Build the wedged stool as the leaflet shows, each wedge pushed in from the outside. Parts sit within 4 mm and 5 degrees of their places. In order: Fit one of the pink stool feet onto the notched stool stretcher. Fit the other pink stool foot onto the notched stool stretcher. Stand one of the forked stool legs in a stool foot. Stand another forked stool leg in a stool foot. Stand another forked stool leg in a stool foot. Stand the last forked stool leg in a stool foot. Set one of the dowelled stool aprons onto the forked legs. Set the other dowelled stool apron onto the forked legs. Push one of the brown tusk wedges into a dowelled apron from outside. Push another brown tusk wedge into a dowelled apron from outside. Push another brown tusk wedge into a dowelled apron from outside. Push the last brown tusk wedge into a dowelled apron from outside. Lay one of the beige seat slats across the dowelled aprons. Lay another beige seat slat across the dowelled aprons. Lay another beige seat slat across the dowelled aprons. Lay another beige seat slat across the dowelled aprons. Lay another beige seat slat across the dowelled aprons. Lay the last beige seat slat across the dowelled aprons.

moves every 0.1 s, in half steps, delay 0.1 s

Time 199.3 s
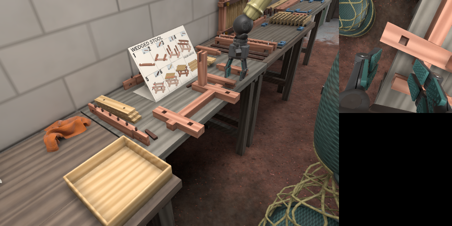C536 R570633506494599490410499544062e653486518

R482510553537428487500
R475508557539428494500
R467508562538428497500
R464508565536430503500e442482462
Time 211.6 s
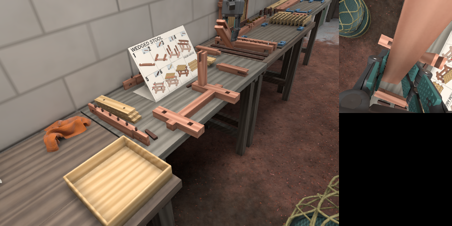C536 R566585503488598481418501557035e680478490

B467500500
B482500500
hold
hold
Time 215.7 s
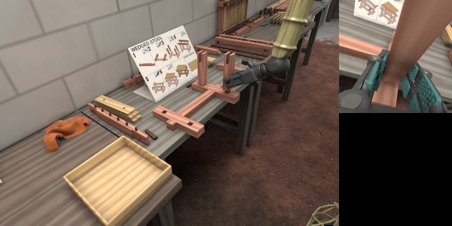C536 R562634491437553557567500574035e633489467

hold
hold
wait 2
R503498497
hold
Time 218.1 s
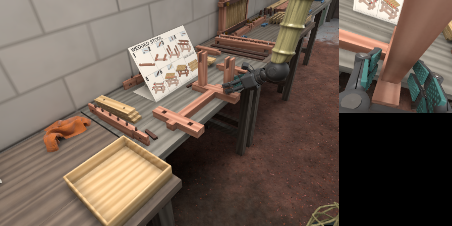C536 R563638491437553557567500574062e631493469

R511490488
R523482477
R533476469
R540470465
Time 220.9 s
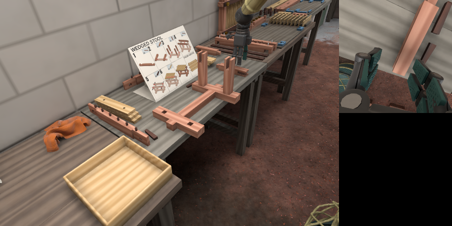C536 R585632553498600503561499579062e627494471

B536500492
B543500491
B550499489
B556499488
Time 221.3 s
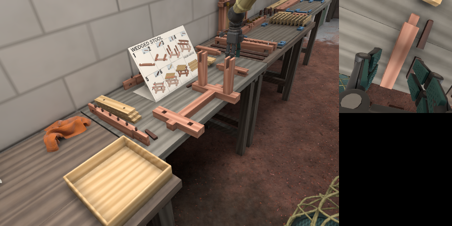C536 R578632570499600503563499577062e617494486

B559499489
B561499489
B561499488
B560499489
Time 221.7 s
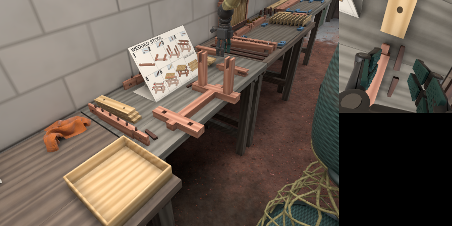C536 R567632592499600503566499575062e605494507

B558500489
B555500490
B550500489
B542500490
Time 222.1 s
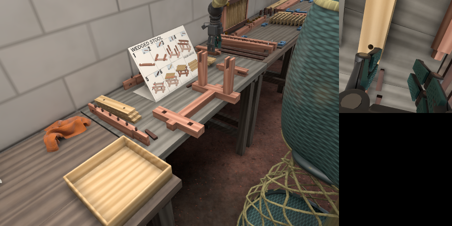C536 R558633612499600503568499573062e593494526

B535500492
B527500494
B517500496
B508500498
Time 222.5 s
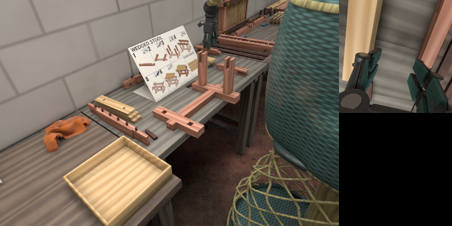C536 R556633621499600503569499572062e588494536

hold
R501496496
hold
hold
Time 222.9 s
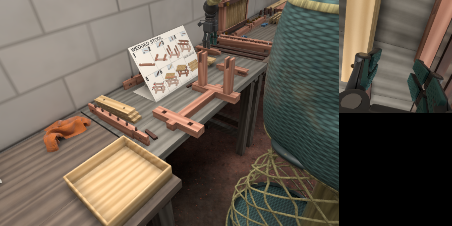C536 R556632621499600503569499572062e588494536

hold
hold
R505500520493500494500
R513506545487498488500
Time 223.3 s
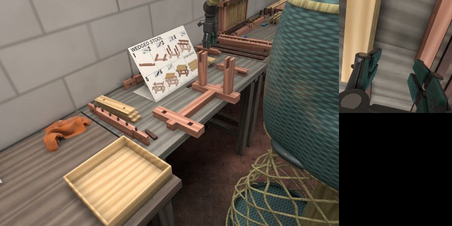C536 R556632622500600501569499572062e587496537

R521518571478498480500
R525522587474498475500
R522522576475498477500
R517520554482498483500
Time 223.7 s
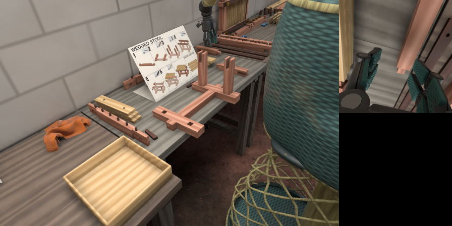C536 R561637640518597482568501573062e586518551

R509512529492498490500
hold
R501498498500500500500
hold
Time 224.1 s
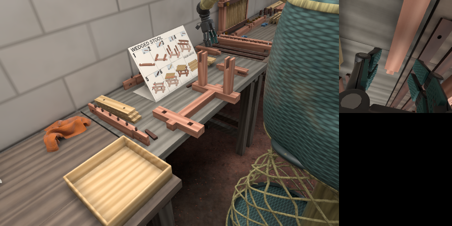C536 R562638642521596480567501574062e586526554

hold
hold
R498498499
R499500498
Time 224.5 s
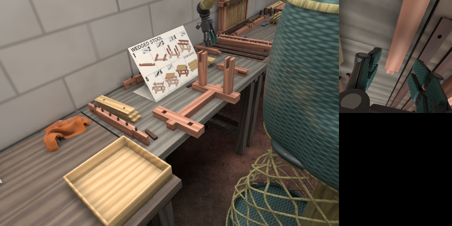C536 R562638642521596480567501574062e586526555

R499508498
R501522498
R501540498
R501548498
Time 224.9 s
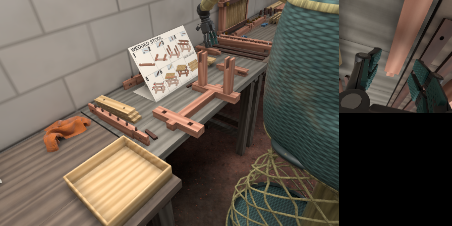C536 R562643642521596480567501574062e585529555

R501548498
R498536499
R498522499
R500510500
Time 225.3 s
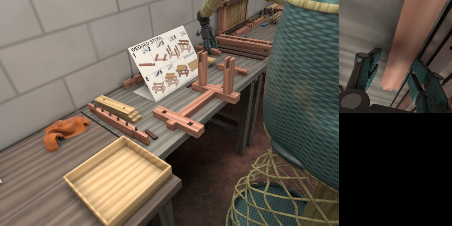C536 R562651642521596479568501574062e585534557

R501502498
hold
hold
R498498499500500500460
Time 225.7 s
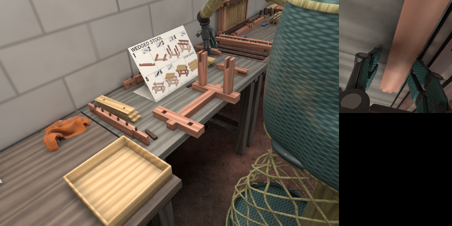C536 R562651642521596480568501574062e585535557

R500500500500500500460
R501500498500500500460
R501500498500500500461
hold
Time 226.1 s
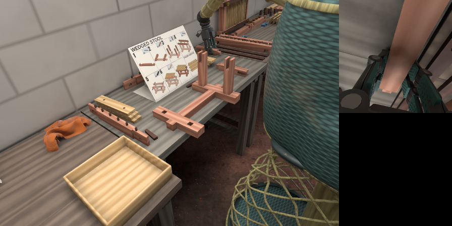C536 R562651642521596480568501574035e585535557

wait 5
R498500501
hold
hold
hold
R500492500
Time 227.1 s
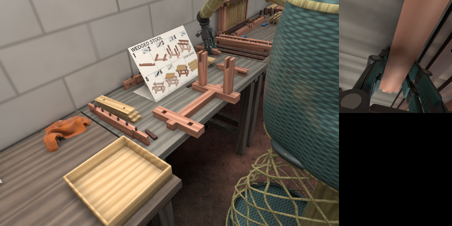C536 R561651642521596479568501574035e585535557

R498482499
R498460493502498501500
R494440484503492503500
R486418465505484505500
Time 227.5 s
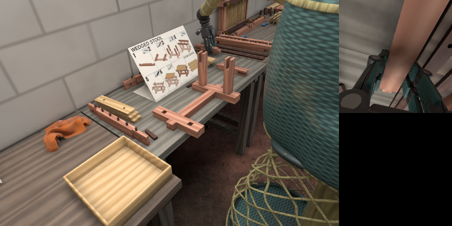C536 R561644641521596481565501576035e585528555

R483404448506478510500e495382439
R478396432507470512500e502368428
R476394424509466513500
R477394422509466515500
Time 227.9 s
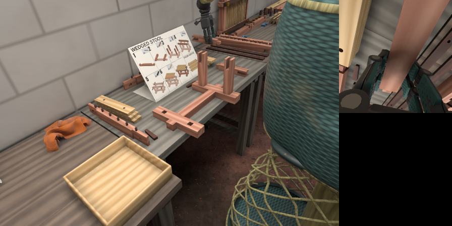C536 R557623627515598491548500588035e586500540

R476394424506466516500
R476396424504466516500
R476398424502466515500
R475400421502464517500
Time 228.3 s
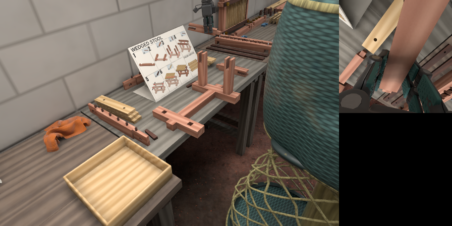C536 R552598608503600499520500598035e597476524

R474406417501464519500
R474424410501460521500e579432450
R469442403498456522500
R465460390496452524500
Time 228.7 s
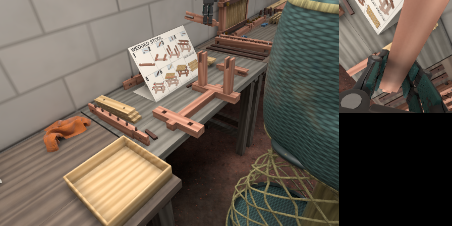C536 R546583588488599499489500599035e614460513

R465474381493448527500
R465480381491446527500
R464482383487448526500
R464482383486448523500
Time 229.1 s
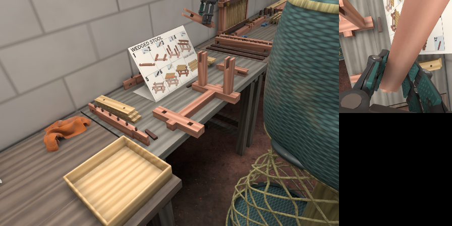C536 R539579562473595485452500587035e635456515

R464484383484448523500e573524552
R466484384482448522500e557534558
R467486382478448521500e543544567
R466488384477448519500e523550570
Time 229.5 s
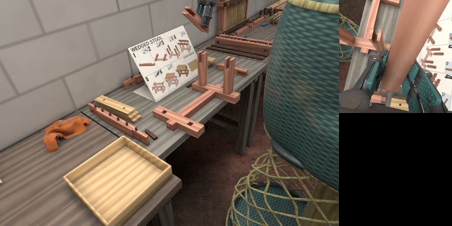C536 R532576535470588462421500562035e646462526

R465490381475448516500e502554571
R464494377474446514500e478560571
R464502375472444511500e455566571
R465518381471446509500e431572567
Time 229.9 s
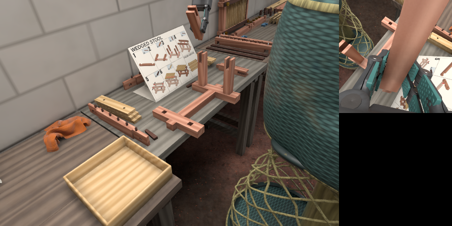C536 R526575512481578440405500530035e642473539

R467534388471450507500e412576560
R469552395472454503500e398580550
R473564398473456501500e386584541
R472572402475456500500
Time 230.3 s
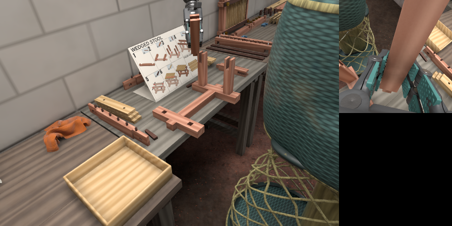C536 R520588486508563423401500490035e620489549

R473576404476458498500
R473576404477458494500
R475574405479458493500
R473574404479458493500
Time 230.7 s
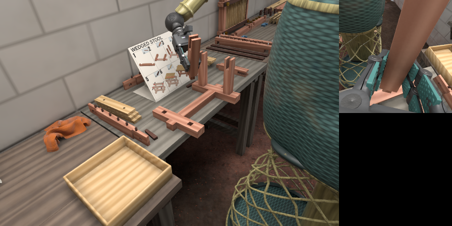C536 R515602468533550420408500462035e590509549

R473576404480458491500e362602458
R476578403482458489500e361604439
R475576407484460490500e374604430
R481570423486468490500e397596434
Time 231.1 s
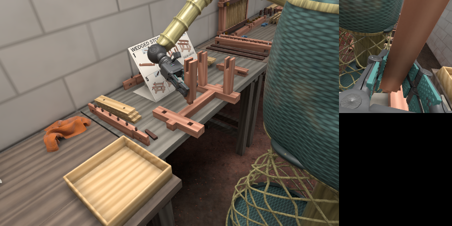C536 R509619447561536430425500434035e561533537

R487560445492476492500
R493540469495488497500
R497524487498496499500
R500510500
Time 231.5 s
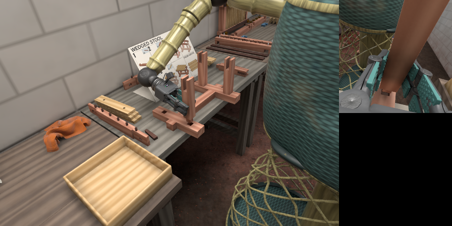C536 R507629439571530436433499426035e550544528

hold
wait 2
R501500498
hold
R502506499
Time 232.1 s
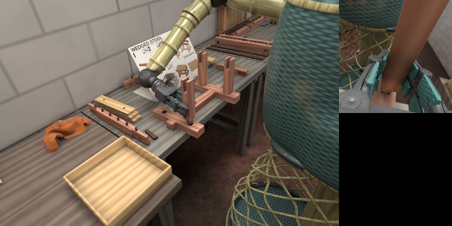C536 R507630439571530436433499426035e550545528

R502510501
R500514500
R500514500
R501508498
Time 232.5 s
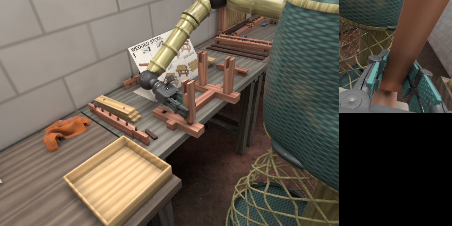C536 R508633439571530436433499426036e550547528

hold
R500500500500498500500
hold
hold
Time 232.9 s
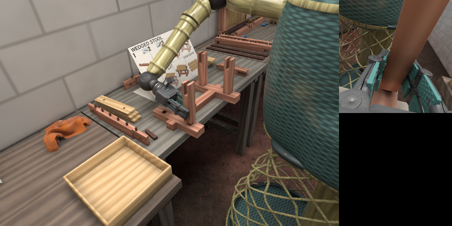C536 R507633439571530436434499425035e549547528

R500510500
R500520500
R500522500
R500516500
